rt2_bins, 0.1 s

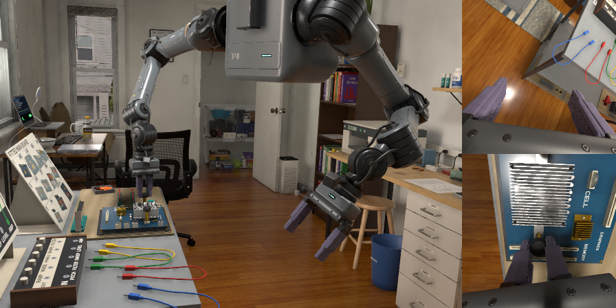R 207 -418 94, 0 0 -100, 98 -18 0, 23. L 192 331 171, 53 -28 -80, -8 -96 28, 94. Camera 858 932 517, -60 -78 -18, -80 60 3

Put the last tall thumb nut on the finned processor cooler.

0 128 128 127 128 128 128 255 128 128 128 128 128 128 0
